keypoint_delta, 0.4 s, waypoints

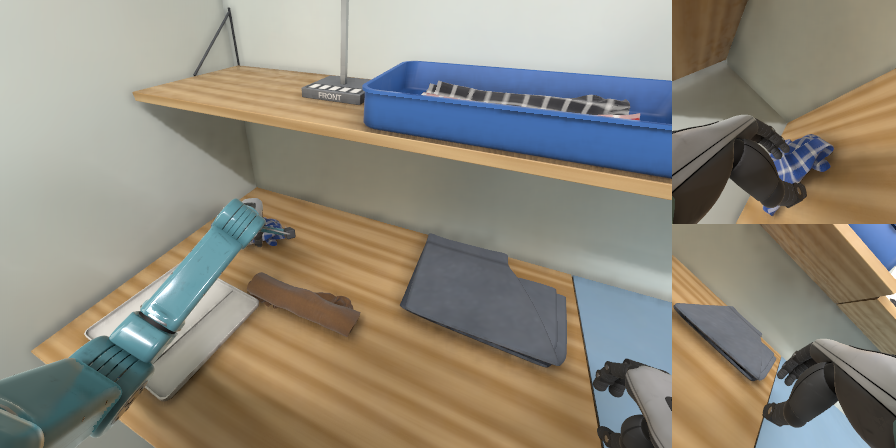R 340 413 160, 15 94 32, 41 -35 84, 40, tips 15 20 125, 21 74 125, 4 74 125. L -190 462 577, -8 94 33, 21 34 -92, 49, tips 15 -15 124, 21 -79 125, 4 -79 125. Base. Head 26 37. Camera 1316, 0 61 80, 100 0 0

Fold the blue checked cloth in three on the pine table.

R500500500502498504498502496t500500500i500500500m500500500 L491548513492499518477482517t500500500i500500500m500500500 E499500
